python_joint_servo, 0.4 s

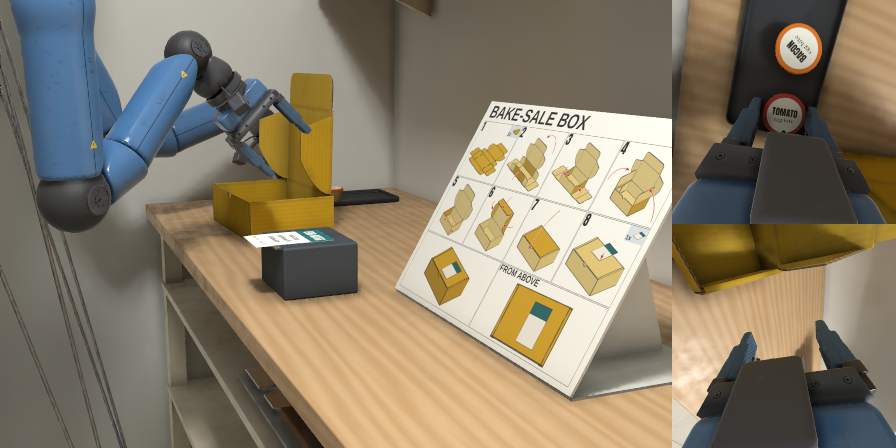R joints -36 -6 139 -25 -93 -64, 448 -68 1037, 71 -1 -70, 70 -1 71, 86. L joints 14 19 88 7 -83 -14, 628 324 893, 42 -1 -91, -2 -100 1, 64. Torso joints 705. Base. Camera -78 -1403 1196, 41 89 -20, 91 -42 -1
right.servo_j([-0.620, -0.101, 2.422, -0.436, -1.631, -1.118])
right.gripper.move(0.086)
left.servo_j([0.241, 0.332, 1.532, 0.114, -1.445, -0.250])
left.gripper.move(0.064)
torso.move(0.705)
base.move(0.000, 0.000, 0.000)

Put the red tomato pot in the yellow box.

right.servo_j([-0.620, -0.102, 2.423, -0.436, -1.629, -1.118])
left.servo_j([0.241, 0.337, 1.550, 0.114, -1.467, -0.247])
left.gripper.move(0.053)
